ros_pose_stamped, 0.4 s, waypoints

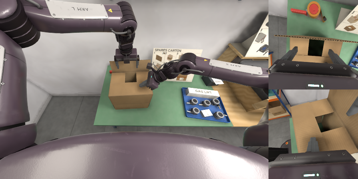R 462 -48 1009, 12 64 -76, 99 -17 1, 0. L 558 41 1085, 15 1 -99, 5 -100 0, 110. Base. Head 0 57. Camera 124 -2 1488, 54 0 -84, 0 -100 0
right_pose: {position: {x: 0.4625, y: -0.0483, z: 1.0089}, orientation: {x: -0.717, y: -0.605, z: -0.267, w: 0.220}}
right_gripper: {position: 0.0000}
left_pose: {position: {x: 0.5580, y: 0.0409, z: 1.0849}, orientation: {x: -0.997, y: -0.027, z: -0.078, w: 0.002}}
left_gripper: {position: 0.1100}
base: {forward: 0.0000, left: 0.0000, turn_left: 0.000}
head: {pan: -0.001, tilt: 1.000}

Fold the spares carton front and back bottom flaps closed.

right_pose: {position: {x: 0.4609, y: -0.0492, z: 1.0014}, orientation: {x: -0.720, y: -0.605, z: -0.260, w: 0.218}}
right_gripper: {position: 0.0001}
left_pose: {position: {x: 0.6304, y: 0.0522, z: 1.1173}, orientation: {x: -0.997, y: -0.027, z: -0.077, w: 0.003}}
base: {forward: 0.0000, left: 0.0002, turn_left: 0.000}
